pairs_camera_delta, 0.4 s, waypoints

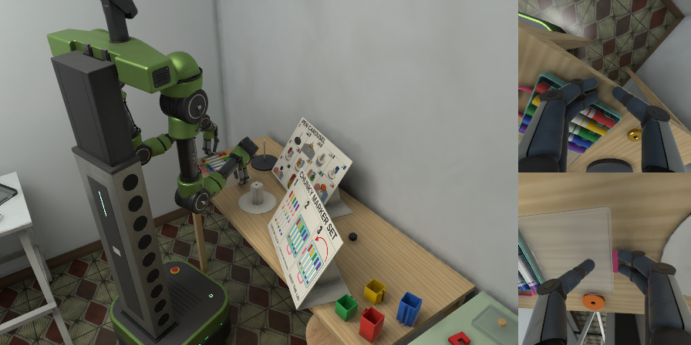R -93 30 1995, -3 77 64, 52 55 -65, 32, tips 0 -23 146, 12 26 148, -12 26 148. L -242 -109 2227, 3 83 56, 47 -50 72, 19, tips 0 19 145, 12 -18 147, -12 -15 146. Base. Camera 1169, -3 -83 -56

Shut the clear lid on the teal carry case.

R: position x=-12 y=-55 z=-25 rotation rx=+1.1 ry=-0.6 rz=+0.7 grip=-15 thumb thumb_x=+0 thumb_y=+0 thumb_z=+0 index index_x=+0 index_y=-8 index_z=-2 middle middle_x=+0 middle_y=-8 middle_z=-2 | L: position x=+0 y=+1 z=-1 rotation rx=+0.0 ry=+0.4 rz=+0.1 grip=+4 thumb thumb_x=+0 thumb_y=+0 thumb_z=+0 index index_x=+0 index_y=+0 index_z=+0 middle middle_x=+0 middle_y=-7 middle_z=+2 | base forward=+1 left=+0 turn_left=+0.0
